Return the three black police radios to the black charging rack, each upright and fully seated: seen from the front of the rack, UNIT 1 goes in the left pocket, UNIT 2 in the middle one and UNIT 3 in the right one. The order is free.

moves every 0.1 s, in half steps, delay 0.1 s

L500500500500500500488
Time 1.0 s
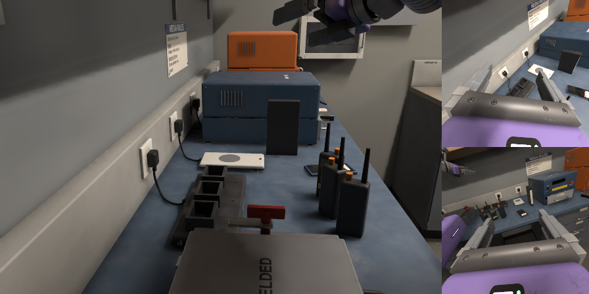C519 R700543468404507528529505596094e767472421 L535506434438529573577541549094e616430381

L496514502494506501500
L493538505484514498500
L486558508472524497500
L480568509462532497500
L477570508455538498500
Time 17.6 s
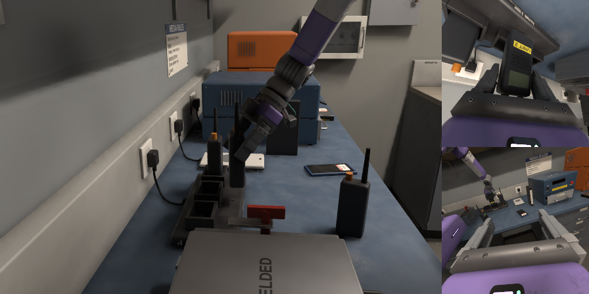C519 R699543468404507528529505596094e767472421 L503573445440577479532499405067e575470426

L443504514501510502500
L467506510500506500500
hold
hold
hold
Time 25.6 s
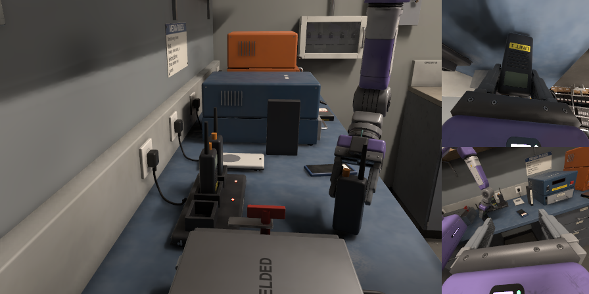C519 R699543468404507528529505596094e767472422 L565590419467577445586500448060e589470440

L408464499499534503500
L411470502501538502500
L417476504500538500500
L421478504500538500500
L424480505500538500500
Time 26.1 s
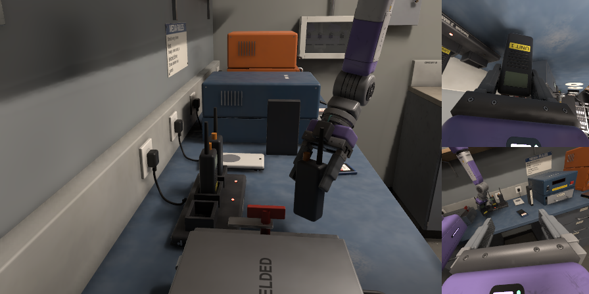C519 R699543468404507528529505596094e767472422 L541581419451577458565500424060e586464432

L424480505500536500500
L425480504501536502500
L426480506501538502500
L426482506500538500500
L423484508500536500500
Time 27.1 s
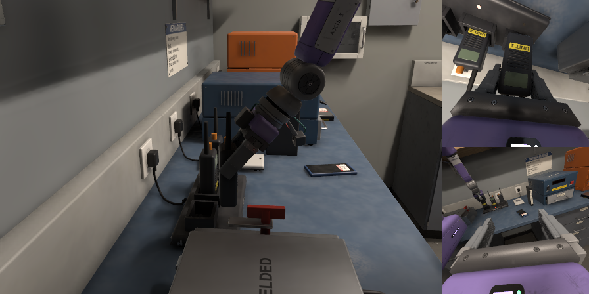C519 R699543468404507528529505596094e767472422 L498573422436577499501500400060e572463415

L451504502501516502500
L476504504501508502500
hold
L501498502
hold
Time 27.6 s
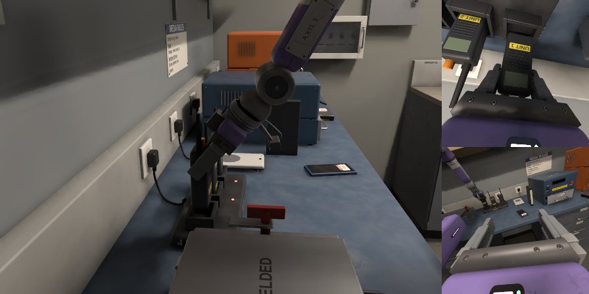C519 R699543468404507528529505596094e767472422 L487574422436576508488500401060e566467408

L500500500
L502508499
L503516501
L501520502
L500520500
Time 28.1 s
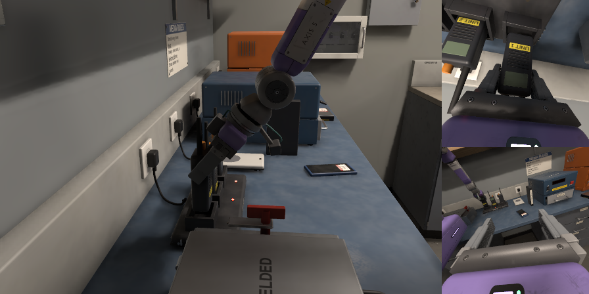C519 R699543468404507528529505596094e767472422 L487576422436576508488500401060e565468408

L500524500
L502528499
L502526499
L500522500
L500514500
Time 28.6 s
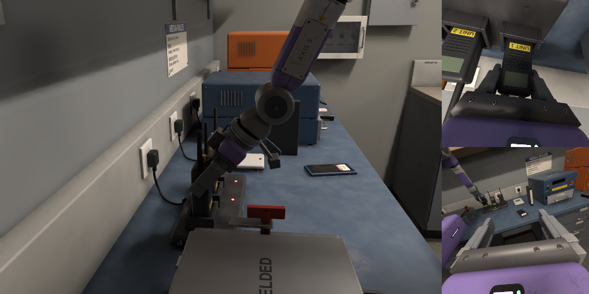C519 R699543468404507528529505596094e767472421 L487583422436576508488500401060e562474409

L502508499
L500502500
hold
hold
L500500500500500500522
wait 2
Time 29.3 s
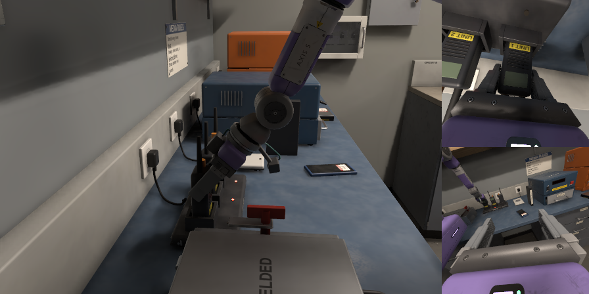C519 R699543468404507528529505596094e767472422 L487585422436576508488500401060e561476409

hold
hold
hold
L504500500
L519494498
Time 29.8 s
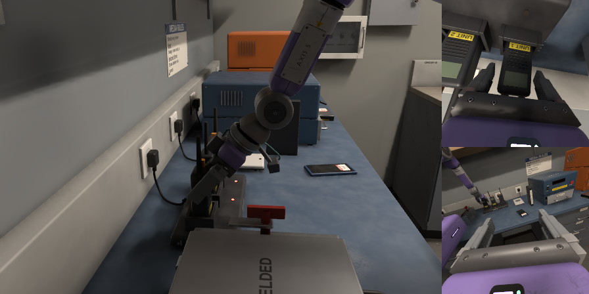C519 R699543468404507528529505596094e767472422 L487585422436576508488500401082e561476409

L536486497
L557472495
L575464491
L582456488
L580450489
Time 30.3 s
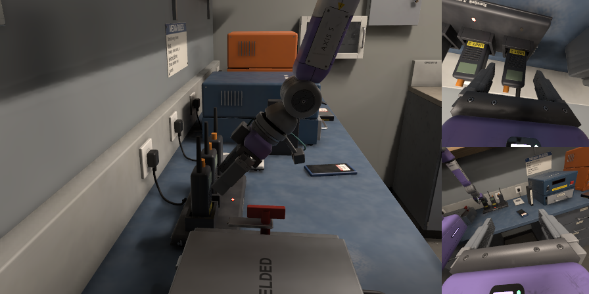C519 R699543468404507528529505596094e767472422 L501579421436576508488500401082e566467408

L576448489
L570450491
L559458494
L543468494
L523482497
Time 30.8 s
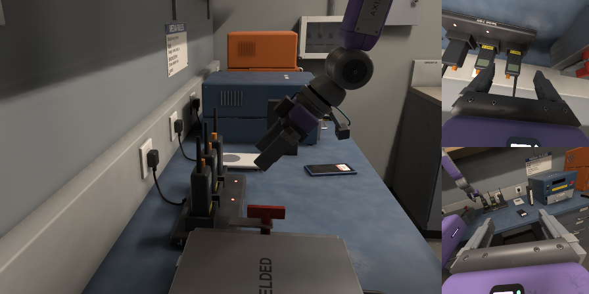C519 R700543468404507528529505596094e767472422 L520566418436576508488500401082e578451403

hold
L500500500
hold
hold
hold
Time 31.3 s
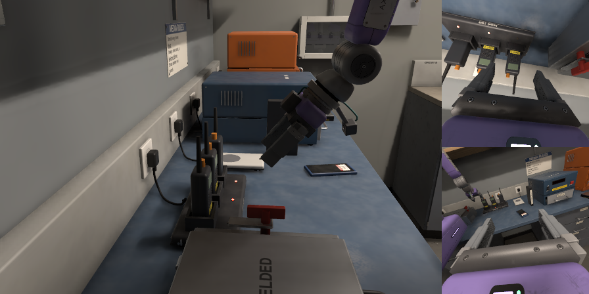C519 R699543468404507528529505596094e767472422 L522564418436576508488500401082e581448402

hold
hold
hold
hold
hold
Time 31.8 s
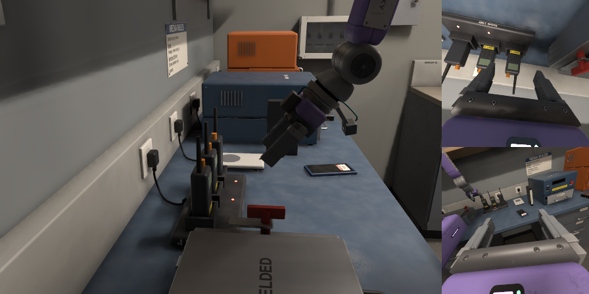C519 R700543468404507528529505596094e767472421 L522564418436576508488500401082e581448402

done
